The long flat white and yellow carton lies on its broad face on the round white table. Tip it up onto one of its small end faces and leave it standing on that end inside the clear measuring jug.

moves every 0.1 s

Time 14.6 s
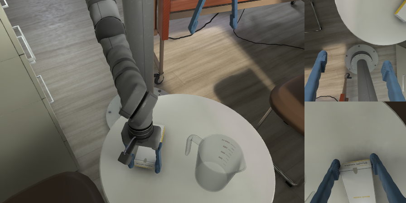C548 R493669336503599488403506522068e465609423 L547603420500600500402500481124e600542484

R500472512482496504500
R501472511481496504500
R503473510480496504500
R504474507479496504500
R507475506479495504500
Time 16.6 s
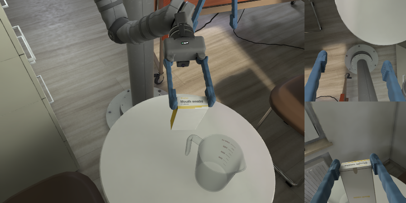C548 R524598336508527404400502492068e470623452 L547603420500600500402500481124e600542484

R554489485479495499500
R553496486481495499500e507491486
R546500489485495499500e500490477
R531501492490496499500e496492478
Re495495485
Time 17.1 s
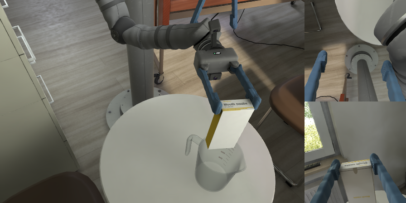C548 R545595331514501401401501486068e473619444 L547603420500600500402500481124e600542484

R504502498
hold
hold
R497511497
R496524495
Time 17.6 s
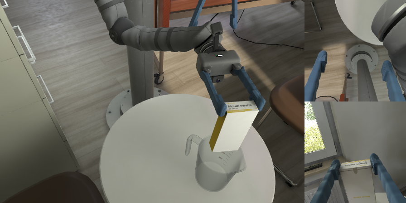C548 R546596330515500401401501485068e472619443 L547603420500600500402500481124e600542484

R496540495
R498550497
R499557499
R500559500
R500555501
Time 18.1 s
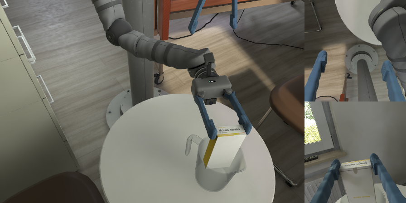C548 R545618329515499401401501485068e469620444 L547603420500600500402500481124e600542484

R500549500
R500538500
R500528500
R500519500
R500512500
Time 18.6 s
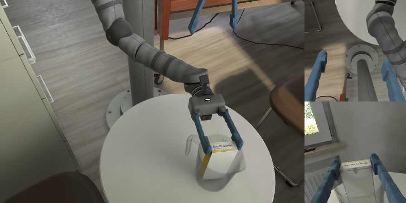C548 R545634329515500401401501485068e469620442 L547603420500600500402500481124e600542484

hold
R500502500
hold
hold
R500500500500500499500
hold
